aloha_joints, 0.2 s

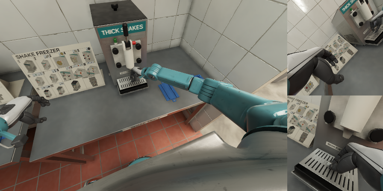R joints 53 29 -62 71 38 -29 48, 640 -126 806, 16 41 -90, 98 5 19, 0, tips 17 38 125, 16 56 126, 7 45 63. L joints 48 82 -58 140 23 -52 68, 448 276 967, 30 -5 -95, -94 17 -31, 42, tips 15 -18 124, 23 -76 125, 6 -75 125. Torso joints 300. Base. Camera 138 -25 1344, 53 -20 -82, -35 -94 0
[0.845, 1.432, -1.019, 2.446, 0.408, -0.908, 1.180, 0.44, 0.015, -0.018, 0.124, 0.023, -0.076, 0.125, 0.006, -0.075, 0.125, 0.928, 0.505, -1.074, 1.245, 0.665, -0.508, 0.844, 0.00, 0.017, 0.038, 0.125, 0.016, 0.056, 0.126, 0.007, 0.045, 0.063, 0.300, 0.000, 0.000, 0.000]

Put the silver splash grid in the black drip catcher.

[0.845, 1.433, -1.019, 2.447, 0.407, -0.907, 1.181, 0.44, 0.015, -0.018, 0.124, 0.023, -0.076, 0.125, 0.006, -0.076, 0.125, 0.913, 0.499, -1.066, 1.242, 0.638, -0.502, 0.856, 0.00, 0.018, 0.052, 0.120, 0.019, 0.042, 0.121, 0.007, 0.045, 0.062, 0.300, 0.000, 0.000, 0.000]
